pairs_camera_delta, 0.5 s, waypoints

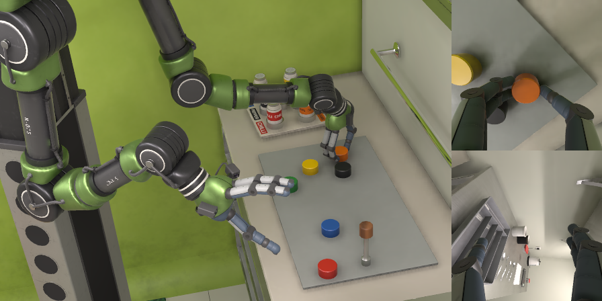R 90 117 1298, 93 30 -23, 9 -77 -63, 126, tips 0 -75 146, 12 74 147, -12 74 147. L 319 1 2086, 10 82 57, 72 -45 52, 39, tips 0 28 145, 12 -27 146, -12 -28 146. Base. Camera 1246, -10 -82 -57

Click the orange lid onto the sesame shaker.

R: position x=+0 y=+0 z=+0 rotation rx=+0.1 ry=-0.1 rz=-0.1 index index_x=+0 index_y=+0 index_z=+0 middle middle_x=+0 middle_y=+0 middle_z=+0 | L: position x=-11 y=-44 z=+7 rotation rx=-0.8 ry=-4.5 rz=-2.5 grip=-19 thumb thumb_x=+0 thumb_y=-33 thumb_z=-15 index index_x=+0 index_y=+27 index_z=-10 middle middle_x=+0 middle_y=+28 middle_z=-10 | base forward=+0 left=+0 turn_left=+0.0
